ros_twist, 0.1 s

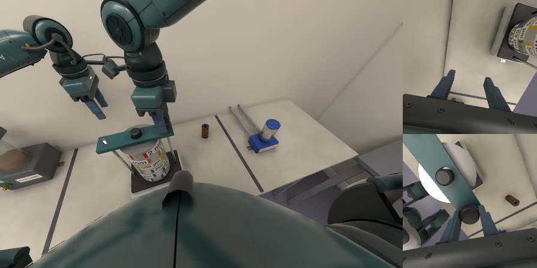R 371 60 296, 1 0 -100, 99 -13 1, 34. L 499 281 258, -1 1 -100, -98 -21 1, 57. Base. Head -7 50. Camera 106 -9 551, 64 -8 -76, -12 -99 0

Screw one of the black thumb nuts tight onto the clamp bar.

right_twist: {linear: {x: 0.000, y: 0.000, z: 0.000}, angular: {x: 0.00, y: 0.00, z: 0.00}}
right_gripper: {position: 0.043}
left_twist: {linear: {x: 0.000, y: 0.000, z: 0.000}, angular: {x: 0.00, y: 0.00, z: 0.00}}
left_gripper: {position: 0.057}
cmd_vel: {linear: {x: 0.000, y: 0.000}, angular: {z: 0.00}}
head: {pan: 0.00, tilt: 0.00}
